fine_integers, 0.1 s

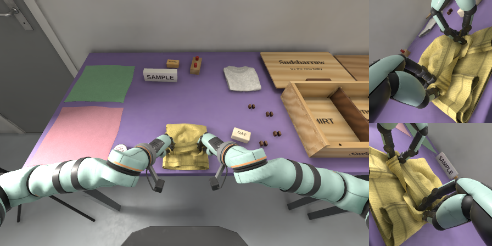R 409 -64 20, 23 12 -97, 84 47 26, 0, tips 12 38 102, 23 44 104, 2 45 104. L 403 52 21, 22 -13 -97, -85 47 -26, 0, tips 13 -38 102, 19 -47 105, 4 -45 104. Base. Head 0 45. Camera 150 0 517, 59 0 -81, 0 -100 0
40856,-6374,2049,15120,25759,3397,0,1160,3833,10198,2297,4365,10424,194,4499,10430,40321,5190,2111,-15237,25769,-3406,0,1290,-3767,10160,1934,-4650,10496,374,-4546,10436,0,0,0,-4,7855

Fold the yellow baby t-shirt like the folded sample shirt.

41292,-6378,2007,15126,25760,3392,0,1546,5739,9209,1608,3071,9791,348,3714,10028,40706,5190,1970,-15247,25770,-3389,0,1525,-5567,9239,1643,-3172,9756,405,-3839,10081,-5,-7,1,12,7851
